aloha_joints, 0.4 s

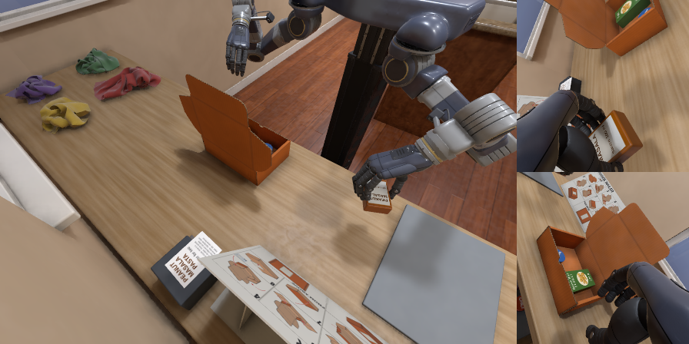R joints 75 58 -42 126 93 -92 -18, 376 -220 200, 29 11 -95, 56 79 26, 42, tips 15 19 124, 21 75 125, 4 75 125, -13 75 121, -27 78 109. L joints 88 71 -55 102 93 -90 -47, 416 393 165, 20 16 -97, -63 78 0, 51, tips 15 -8 125, 21 -74 126, 4 -74 125, -13 -73 121, -27 -69 109. Torso joints 533. Base. Camera 812 475 638, -36 -50 -79, -79 61 -2
[1.528, 1.245, -0.963, 1.780, 1.625, -1.578, -0.813, 0.53, 0.015, -0.008, 0.125, 0.021, -0.074, 0.126, 0.004, -0.074, 0.125, -0.013, -0.073, 0.121, -0.027, -0.069, 0.109, 1.306, 1.020, -0.736, 2.195, 1.627, -1.614, -0.319, 0.44, 0.015, 0.019, 0.124, 0.021, 0.075, 0.125, 0.004, 0.075, 0.125, -0.013, 0.075, 0.121, -0.027, 0.078, 0.109, 0.533, 0.000, 0.000, 0.000]

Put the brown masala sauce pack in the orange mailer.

[1.370, 1.272, -1.006, 1.941, 1.607, -1.511, -0.610, 0.37, 0.015, -0.028, 0.123, 0.020, -0.061, 0.124, 0.004, -0.068, 0.124, -0.013, -0.071, 0.121, -0.027, -0.069, 0.109, 1.306, 1.021, -0.735, 2.195, 1.628, -1.614, -0.319, 0.43, 0.015, 0.019, 0.124, 0.021, 0.075, 0.125, 0.004, 0.075, 0.125, -0.013, 0.076, 0.121, -0.027, 0.078, 0.109, 0.533, 0.000, 0.000, 0.000]
